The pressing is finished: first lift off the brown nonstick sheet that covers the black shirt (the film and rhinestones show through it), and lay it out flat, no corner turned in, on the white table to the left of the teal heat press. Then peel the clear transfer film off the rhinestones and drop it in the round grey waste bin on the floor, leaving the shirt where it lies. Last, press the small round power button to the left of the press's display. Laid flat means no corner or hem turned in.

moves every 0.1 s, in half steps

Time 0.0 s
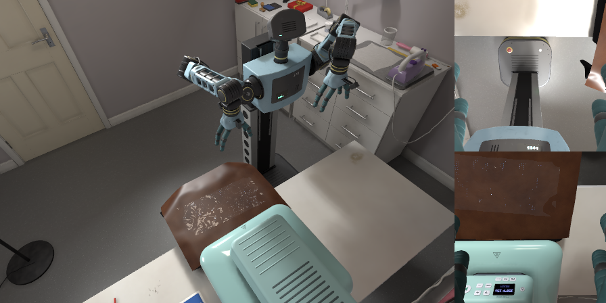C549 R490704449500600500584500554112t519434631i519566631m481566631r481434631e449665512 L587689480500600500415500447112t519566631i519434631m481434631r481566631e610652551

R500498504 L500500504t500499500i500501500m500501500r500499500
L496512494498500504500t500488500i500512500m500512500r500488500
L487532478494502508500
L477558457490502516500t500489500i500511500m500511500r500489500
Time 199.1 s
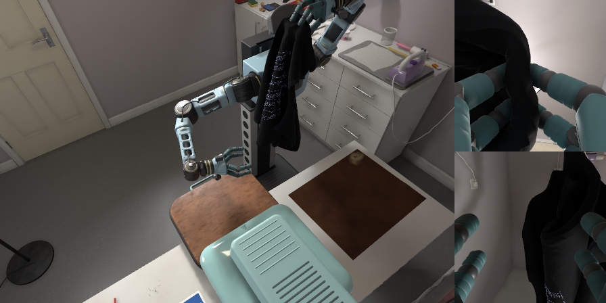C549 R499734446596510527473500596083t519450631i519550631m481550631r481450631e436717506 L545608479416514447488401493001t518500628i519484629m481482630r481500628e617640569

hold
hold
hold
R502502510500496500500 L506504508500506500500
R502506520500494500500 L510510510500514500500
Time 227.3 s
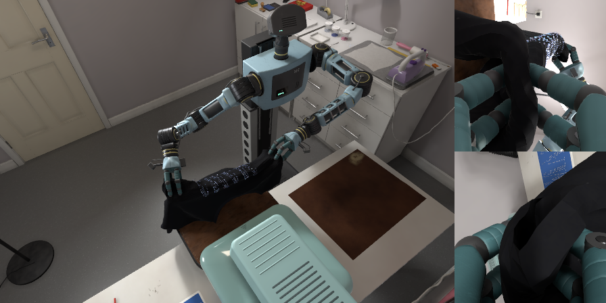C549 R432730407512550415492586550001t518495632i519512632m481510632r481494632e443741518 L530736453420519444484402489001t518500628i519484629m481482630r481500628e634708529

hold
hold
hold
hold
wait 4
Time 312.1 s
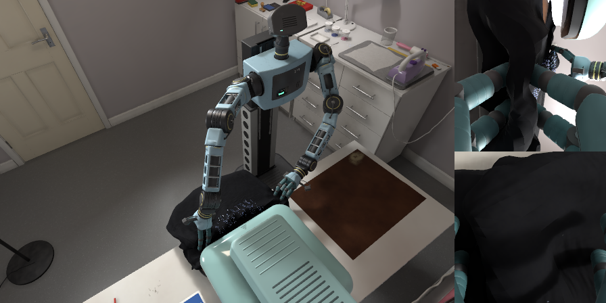C549 R446789393466592483454499589112t518434631i519566631m481565632r481435632e477692462 L537790437431519430486402486000t518500628i519484629m481482630r481500628e609737529

Rm500499500
R498502500502502502500
R498504500e494514500
R498504500m500501500r500506502e488514504
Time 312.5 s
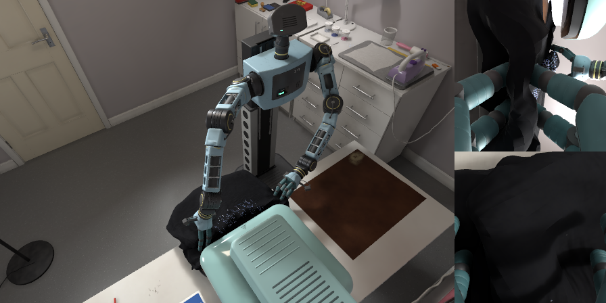C549 R446789393466593483454500589112t518434631i519566631m481564632r481438633e477692462 L537790437431519430486402486000t518500628i519484629m481482630r481500628e609737529

R496504500502500502500m500502500e480518504
R496504500r500504501
Rr500502501
Rr500501501
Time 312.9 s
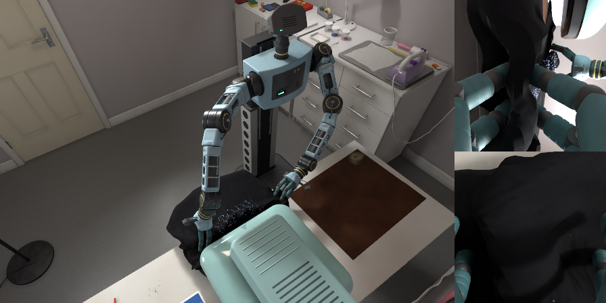C549 R446789392467593483454500589112t518434631i519566631m481566631r481439633e474693463 L537790437431519430486402486000t518500628i519484629m481482630r481500628e608737529

Rr500500501
Rr500499500
hold
Rr500500499
R498502502m500499500r500500499 Lt500486492i500526487m500528486r500478484
Lt500497498i500517494m500519493r500491494
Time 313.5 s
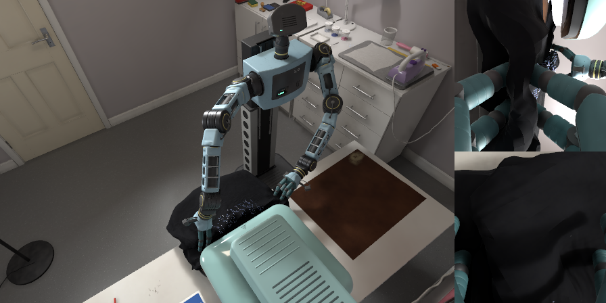C549 R446790392466593483454500589112t518434631i519566631m481567631r481436632e474693463 L537791437431519430486402486000t518500628i519484629m481482630r481500628e608737529

Rr500499500 Lt500510502i500506500m500507499r500509501
Lt500515503i500501502m500503501r500515503
Rm500499500 Lt500514503i500500502r500515503
Lt500509502r500513503
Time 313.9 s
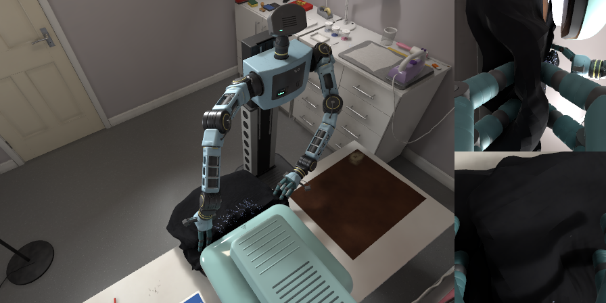C549 R446790392466593483454499589112t518434631i519566631m481566631r481434631e474693463 L537790437431519430486402486012t518513631i519486631m481485631r481512630e608737529

Lt500505501i500496501m500496501r500508501
Rr500501501 Lt500502500i500497500r500503500
Lm500495501
hold
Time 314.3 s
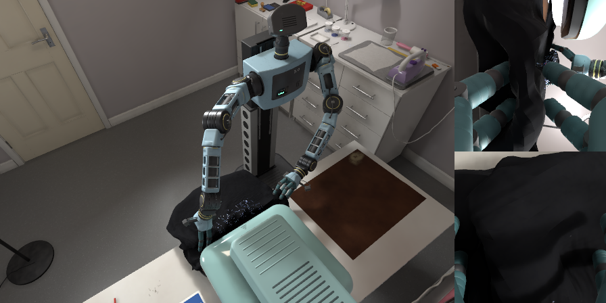C549 R446790392466593483454499589112t518434631i519566631m481566631r481433631e474693463 L537790437431519430486402486019t518518631i519482631m481482631r481518631e609737529

Lt500503500i500496500m500494500r500503500
Lm500494500
Li500497500
Lm500495500r500501500
Rr500502500 Lt500503500i500498500m500493500r500502500
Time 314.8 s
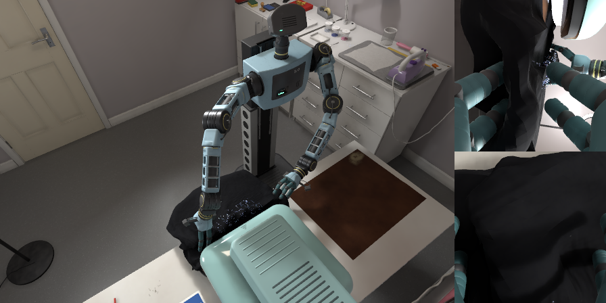C549 R446790392466593483454499589112t518434631i519566631m481566631r481433631e474693463 L537790437431519430486402486026t518521631i519479631m481479631r481521631e609737529

hold
Rr500503501
Lm500493501
Rm500499501 L510500510t500502500i500497500m500491501r500503500
L525498523500502500500m500490502
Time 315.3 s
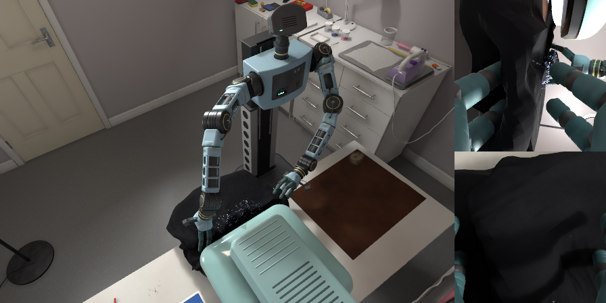C549 R446790392466593483454499589112t518434631i519566631m481566631r481433631e474693463 L537790437431519430486402486031t518524631i519477631m481477630r481523631e609737530

Rr500504502 L539496539t500504500i500495500m500487501r500505500
L543492551500504500500m500493501
L533492559500506500500t500506500i500494500m500498500r500506500
Rm500498500 L515494564498508502500m500501500
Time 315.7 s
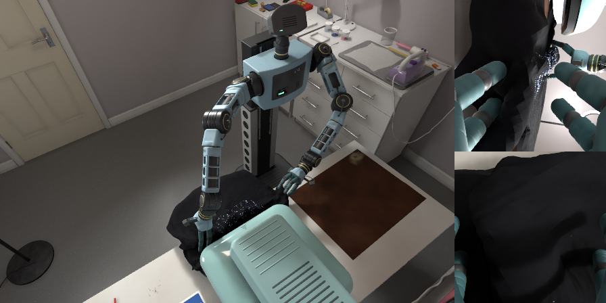C549 R446790392466593483454499589112t518434631i519566631m481566631r481433631e474693463 L543790443430520431486402486039t518527631i519473631m481467632r481527631e622738533

L496496568498510502500t500506500i500494500m500499500r500506500
Rr500504501 L482498570498510502500
L474500567500510500500t500506500i500494500m500496500r500506500
L470502565500508500500i500495500
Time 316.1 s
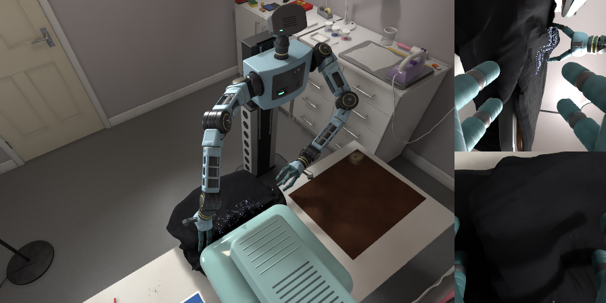C549 R446790392466593483454499589112t518434631i519566631m481565631r481433631e474693463 L542790455426519435486402487052t518534632i519466631m481466632r481534631e629741538

L468504565500508500500t500506500i500493500m500494500r500507500
Rr500505502 L468506565500508500500
L467508563500508500500t500506500i500493500m500493500r500507500
Rm500500501 L465512561500508500500
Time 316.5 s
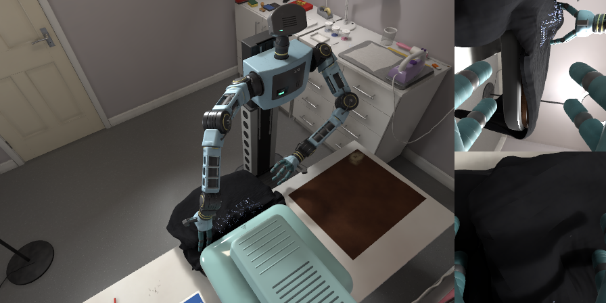C549 R446790392466593483454499589112t518434631i519566631m481566631r481433631e474694463 L536791466424520438485402488065t518541632i519460631m481460632r481540631e631746544

L459516555
L455526545
L451532533500502502500
L452536517
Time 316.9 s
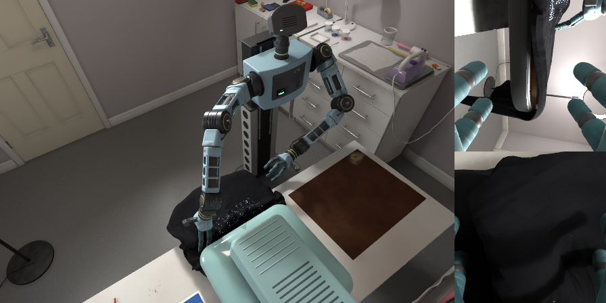C549 R446790392466593483454499589112t518434631i519566631m481566632r481433631e474694463 L529795474422519440485402488071t518543632i519457631m481457632r481543631e627753549

Rm500499500 L460530507500502500500
L476518501
hold
Rr500506503 L498502502
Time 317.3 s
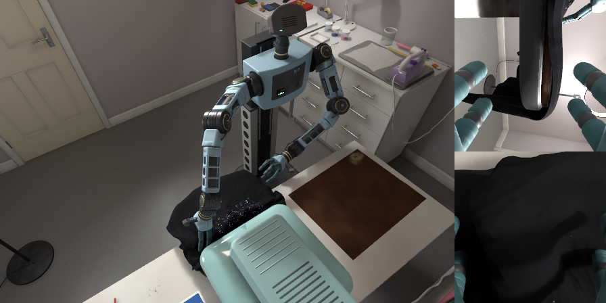C549 R446790392466593483454499589112t518434631i519566631m481566631r481433631e474693463 L524799474422519441485402489071t518543632i519456631m481457632r481543631e622754547

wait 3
Rr500506502
L500500500
hold
Rm500499500 L500500500
hold
hold
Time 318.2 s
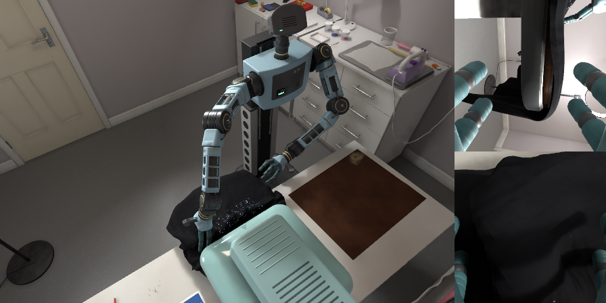C549 R446790392466593483454499589112t518434631i519566631m481566631r481434631e474693463 L524799474422519441485402488071t518543632i519456631m481457632r481543631e622753547

L486498492
L470498481
L459496473
L457498471
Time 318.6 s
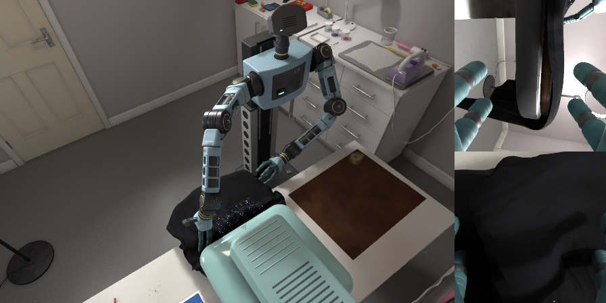C549 R446790392466593483454499589112t518434631i519566631m481566631r481434631e474693463 L519799471422519441485402488071t518543632i519456631m481457632r481543631e618753544

L457498469
L457500469
Rr500506501 L457502471
Rm500499500 L461502475498498500500
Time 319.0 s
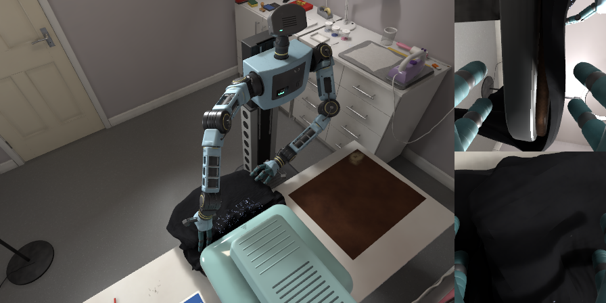C549 R446790392466593483454499589112t518434631i519566631m481566631r481434631e474693463 L512799466422519441485402488071t518543632i519456631m481457632r481543631e608751539

Rm500500501 L472502483
Rm500500501r500506502
Rm500499500
Rm500499500 Lt500496500i500504500m500504500r500496500
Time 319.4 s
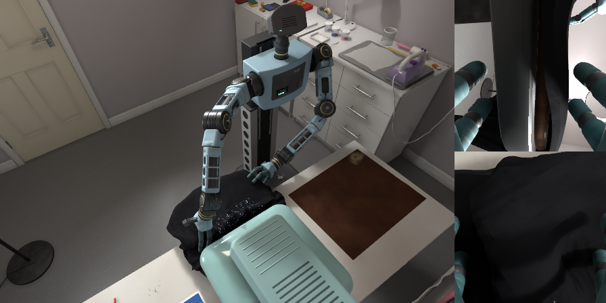C549 R446790392466593483454499589112t518434631i519566631m481567631r481434630e474693463 L509799464422519440485402489071t518543632i519456631m481457632r481543631e603750538

Rr500506503
Lt500496500r500496500
Lt500496500i500504500m500504500r500496500
Lt500496500i500504500m500504500r500496500
Lt500495500i500504500m500504500r500495500
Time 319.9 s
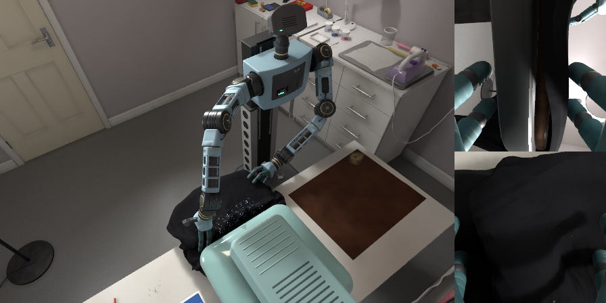C549 R446790392466593483454499589112t518434631i519566631m481566631r481434631e474693463 L509799464422519440485402489060t518537632i519461631m481462632r481538631e603750538

Lt500495500i500505500m500504500r500495500
L500498502t500495500i500505500m500505500r500495500
Lt500495500i500505500m500505500r500495500
Lt500495500i500505500m500505500r500495500
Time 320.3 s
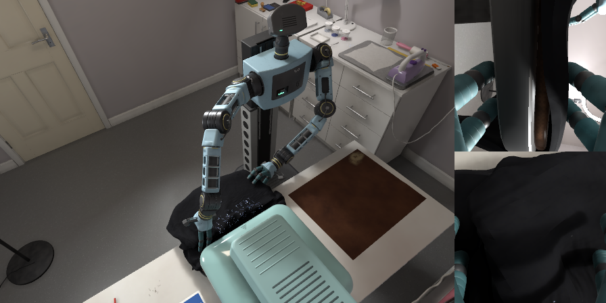C549 R446790392466593483454499589112t518434631i519566631m481566631r481434631e474693463 L509799464422519440485402489049t518531632i519467632m481466632r481533632e603750538

Rm500499500 Lt500494500i500505500m500505500r500495500
Lt500494500i500506500m500506500r500494500
Lt500494499i500506499m500506499r500494499
Rm500499501 Lt500493499i500506499m500506499r500494499
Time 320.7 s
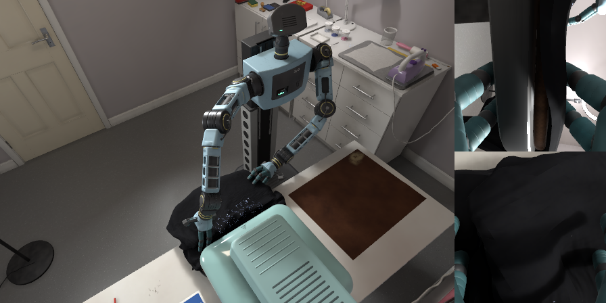C549 R446790392466593483454499589112t518434631i519566631m481566631r481434631e474693463 L509799464422519440485402489039t518527632i519472631m481472632r481528632e603750538

Li500502499m500506499r500494499
Lt500498500i500501500m500501500
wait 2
Lt500490497i500513497m500514497r500486497
Lt500481493i500527490m500527490r500473490
Lt500474489i500536483m500537483r500463483
hold
Rm500498500 Li500535484
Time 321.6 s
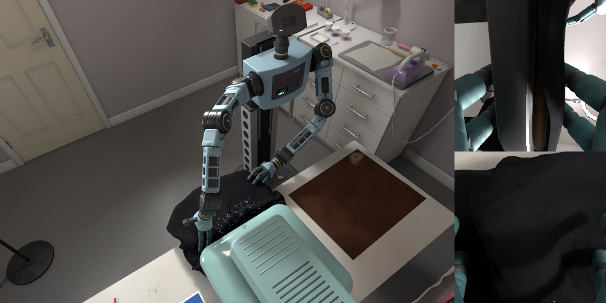C549 R446790392466593483454499589112t518434631i519566631m481566631r481434631e474693463 L509799464422518440485402489035t518525631i519474631m481474631r481526631e603750538

hold
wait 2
R496502506 L500502506
R494500510 L498502508
R492500514 L496502514
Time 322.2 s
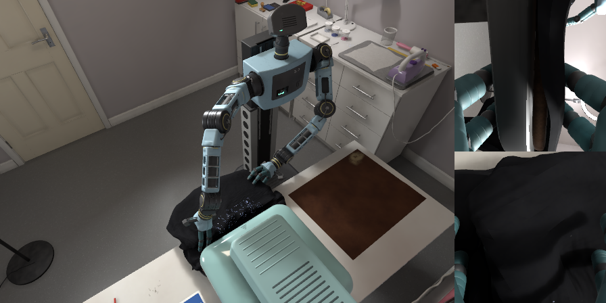C549 R446790392466593483454499589112t518434631i519566631m481565631r481434631e474693463 L509799464422518440485402489035t518525631i519474631m481474631r481526631e603750538

R490500518m500500501 L494500518
R488500520 L492500520
R488500520 L490500520
R488500520 L489500522
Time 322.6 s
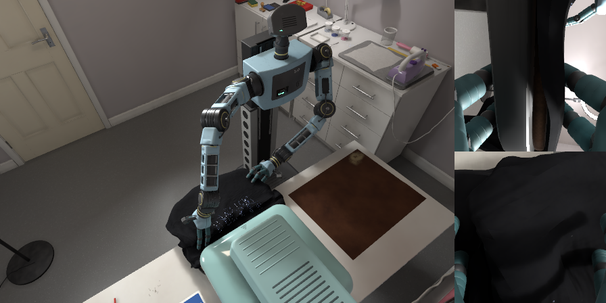C549 R445790395466593483454499589112t518434631i519566631m481566632r481434631e473691464 L507799466422518440485402489035t518525631i519474631m481474631r481526631e604752540

R488500520 L489500522
R488500520 L489500522
R488498520m500499499 L492500520
R490498518 L492500518
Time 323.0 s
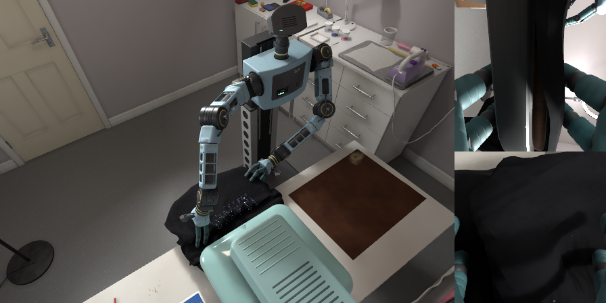C549 R443789397466593483454499589112t518434631i519566631m481566631r481434631e472689465 L505799469422518440485402489035t518525631i519474631m481474631r481526631e604754542

R492498514 L494500516
R494500510
Rm500501500r500505502
R496500506
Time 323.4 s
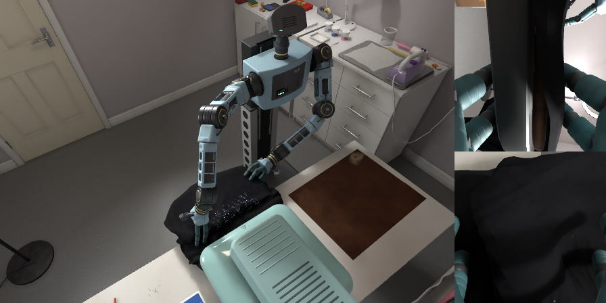C549 R442789398466593483454499589112t518434631i519566631m481566631r481435632e471688465 L505799470422518440485402489035t518525631i519474631m481474631r481526631e604755544

hold
hold
hold
Rr500504501
hold
hold
hold
R498498504r500504502
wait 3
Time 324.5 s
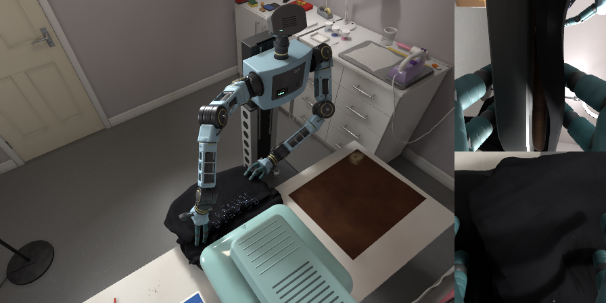C549 R442789398466593483454499589112t518434631i519566631m481566631r481434631e471688465 L505799470422518440485402489035t518525631i519474631m481474631r481526631e604755544

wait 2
R498498504498500500500 L500500506502502500500
R496494506490500496500 L500500504502504498500t500478492i500531487m500532486r500468486
R494490508478502489500r500503501 L502504504504508496500t500489497i500517495m500517495r500483495
R494484510470502485500 L506504506506508494500t500501500i500501499m500501499r500499499
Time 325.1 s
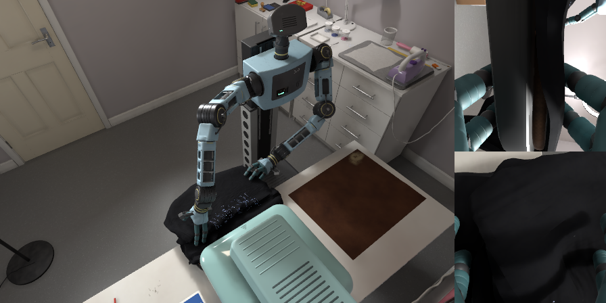C549 R442789398467593481454502589112t518434631i519566631m481567631r481436632e469686467 L505799470421519441485402489035t518525631i519474631m481474631r481526631e604754542

R496480512464500483500r500498499 L506506506506506494500t500505500i500496500m500496500r500504500
R496480512464500483500m500499501r500497499 L506506506504504494500i500495500m500495500r500504500
R496482514466500483500 L504504506502504496500t500503500i500495500m500495500
R494488516476500487500m500498501r500498499 L500502506502506498500i500498501m500498500
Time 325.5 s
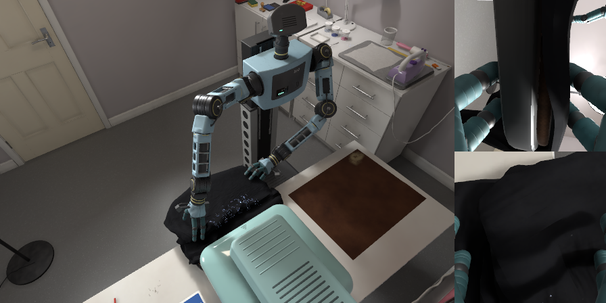C549 R441786400477589461456526586112t518434631i519566631m481568631r481435632e466679471 L506800471420522444482403487045t518531631i519470631m481470631r481532631e605752541

R492494520 L496500510502506498500
R489498524m500498501 L494500514500508500500t500498500i500504499m500505499r500495499
R487500530 L492498520500508500500t500493499i500510498m500511498r500489498
R483500536 L489498524500510500500t500490498i500515496m500516496r500484496
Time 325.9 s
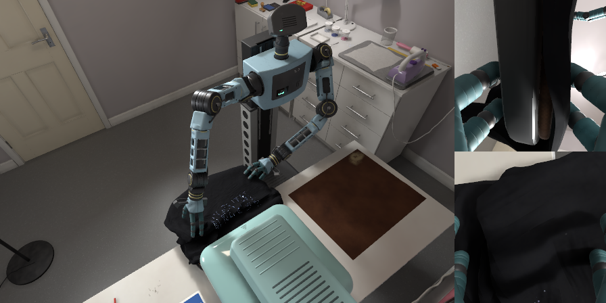C549 R440785403480588457456531584112t518434631i519566631m481563632r481434631e466676473 L505800472418523448481403487042t518531631i519473631m481473630r481531631e605750538

R481502540m500502499 L487500528500512500500t500490498i500512497m500512497r500485497
R481502542m500503499 L485502530500512500500t500493499i500507499m500507499r500489498
R481502544m500504499 L487502532500512498500t500495500i500504500m500504500r500492499
R481500542m500504498 L485502534500512498500t500496500i500502500m500502500r500493499
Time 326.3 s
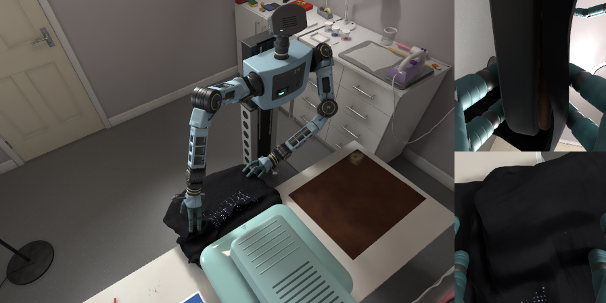C549 R437785408480588457456531584112t518434631i519566631m481563632r481434631e466674474 L503800475415522452481402489037t518530630i519476630m481476630r481530631e606748537

R483500538m500505498 L487500530500512498500t500497500i500501500m500501500r500494500
R485502532 L489500524500510498500i500499500m500501500r500495500
R489502524 L492500520502508500500t500497500m500500499r500496500
R494500516 L494500514502506500500t500498500m500499500
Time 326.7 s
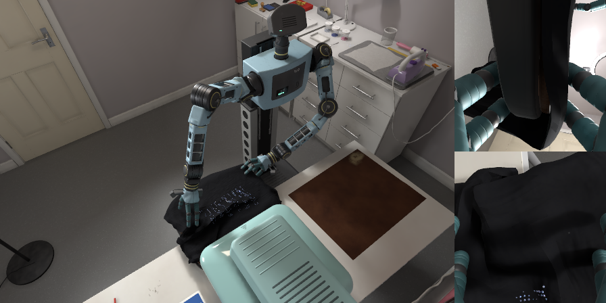C549 R434785414480588457456532584112t518434631i519566631m481566631r481434631e466672475 L501800480412523457480403490039t518530631i519475631m481475631r481531631e605746535

Li500499500
Lr500497499
hold
Lt500498500
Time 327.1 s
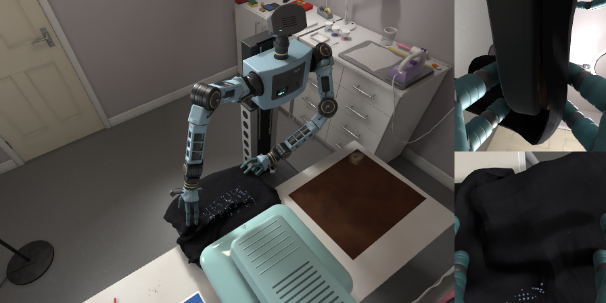C549 R434785415480588457456532584112t518434631i519566631m481567631r481434631e466672475 L501800480412523459480403489040t519530631i519474631m481474631r481530631e605745534

Lr500497500
Rm500501499 Li500499500
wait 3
Rm500500501
Lt500498500
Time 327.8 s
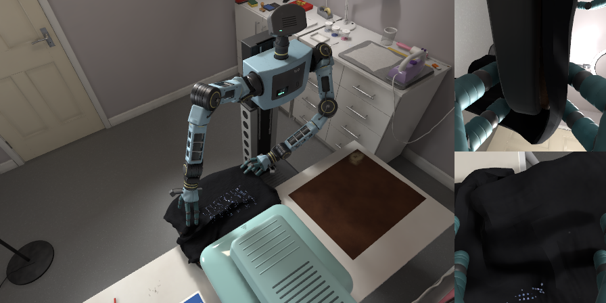C549 R434785415480588457456532584112t518434631i519566631m481567630r481434631e466672475 L501800480412523459480403489041t519530631i519474631m481474631r481531631e605745534

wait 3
Rm500499500
hold
Rm500499499
Lm500499500
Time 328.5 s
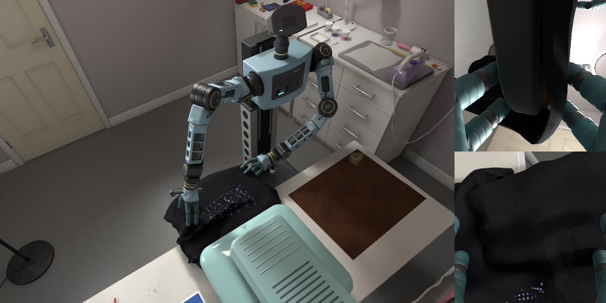C549 R434785415480588457456531584112t518434631i519566631m481566631r481434631e466672475 L501800480412523459480403489041t519531631i519474631m481474631r481531631e605745534

Lr500498499
R500500502 Lt500500499i500497501m500497501r500499500
Rm500499501 L500498504t500504500i500492501m500492501r500504500
L502496504t500505500i500491500m500491500r500505500
L506494506t500508500i500490500m500489500r500508500
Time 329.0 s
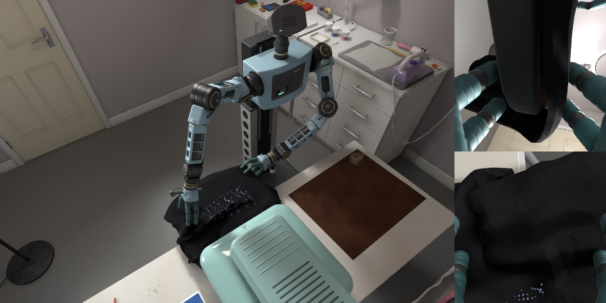C549 R434785415480588457456531584112t518434631i519566631m481567630r481434631e466672475 L501800481412523459480403489050t519534631i519468631m481468632r481533631e605745534

L514494508t500506500
Rm500499501 L528496513t500505500i500494500m500493500r500506500
L544496519i500496500
L557494525498496500500t500504500i500495500m500496500r500504500
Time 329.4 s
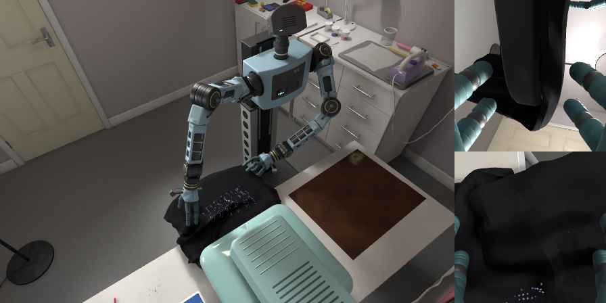C549 R434785415480588457456531584112t518434631i519566631m481566631r481434631e466672476 L505799482412523459479403489064t519540631i519461631m481460631r481540631e610746536

R500496502 L569492532498490500500t500503500
R500490502 L573488534496484500500e580566598
R500486502 L571484534498480500500e565580626
R500484502 L561484527498482500500e541572623
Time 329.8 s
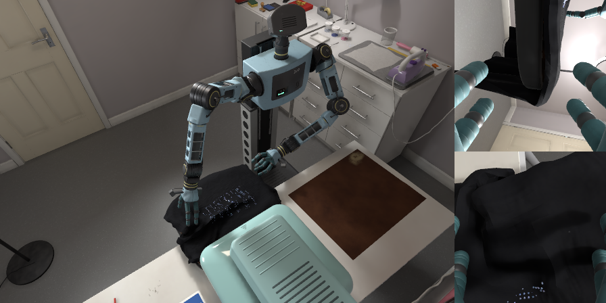C549 R434784415480588457457532584112t518434631i519566631m481566631r481434631e465671476 L516798487416523452480403489070t519543631i519457631m481458631r481542631e623755550

L540490521e518544582
R500492502 Le505518538
L504496504
hold
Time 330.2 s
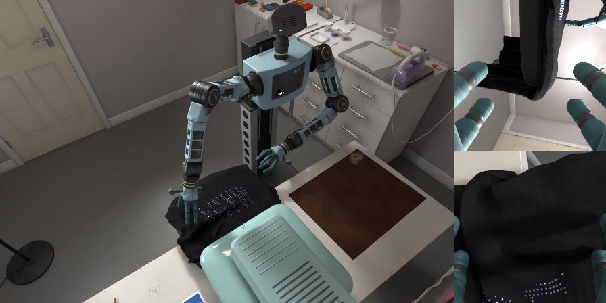C549 R434782415480588456456532584112t518434631i519566631m481566632r481434631e465670477 L521797489418523448480403488070t519543631i519457631m481458631r481542631e626760560

hold
hold
hold
L500498504
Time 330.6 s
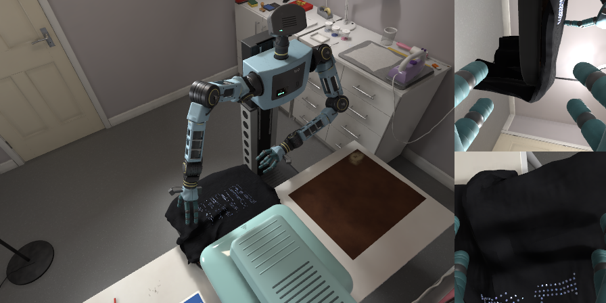C549 R434782415480588456456532584112t518434631i519566631m481566632r481434631e465670477 L521796489418523448480403488070t519543631i519457631m481458631r481542631e626760560

L500498504
R502498504
R502498504
hold
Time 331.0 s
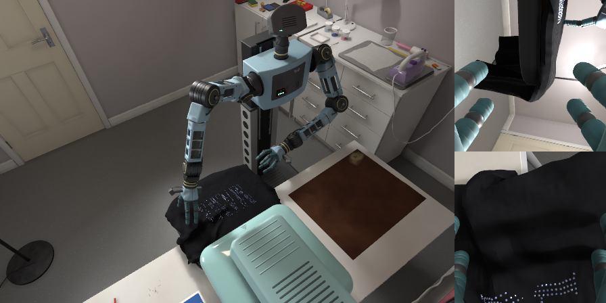C549 R434782415480588456456532584112t518434631i519566631m481566632r481434631e465670477 L521796489418523448480403488070t519543631i519457631m481458631r481542631e626761561

hold
hold
hold
hold
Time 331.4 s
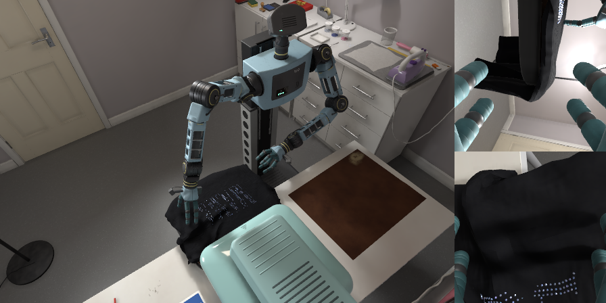C549 R434782415480588456456532584112t518434631i519566631m481566632r481434631e465670477 L521796489418523448480403488070t519543631i519457631m481458631r481542631e626761561

hold
hold
hold
hold
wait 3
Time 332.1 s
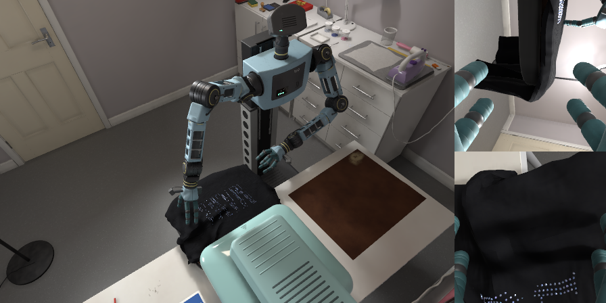C549 R434782415480588456456532584112t518434631i519566631m481566632r481434631e465670477 L521796489418523448480403488070t519543631i519457631m481458631r481542631e626761561

R508472504496496500500 L520494514e513504522
R516444506494490502500 L541490527e529506543
R530412509488482504500 L565482540e544504569
R542396511484474504500 L581476546e550500583
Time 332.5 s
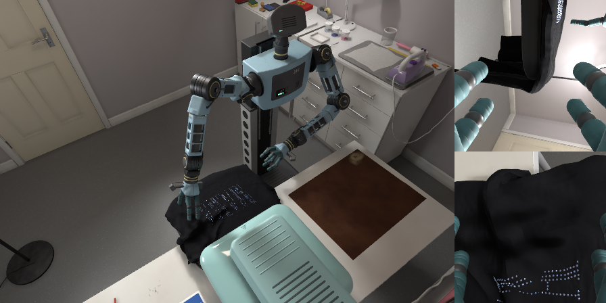C549 R437773416482585451451535580112t518434631i519566631m481566632r481434631e466664481 L528795493418523448480403488070t519543631i519457631m481458631r481542631e630762567

R554398511480468504500 L591464546500496500500e552496595
R562412509478464503500e519440556 L595456540502492498500e552490597
R566428508478462505500e517454548 L595446530504484496500e536490605
R570440506476460505500e499466552 L594440522506478494500
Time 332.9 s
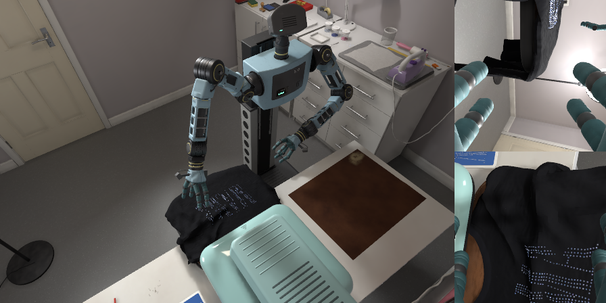C549 R447758417491578438435542563112t518434631i519566631m481566632r481434631e470653490 L544788499421525444479403485070t519543631i519457631m481458631r481542631e638761584

R572452508476460505500e481478554 L588438516506474492500
R572460508476460505500e471488551 L580444512506472490500
R572468506476462505500e467496543 L566452508506472490500
R574474506476462505500e461504539 L554460503506476492500
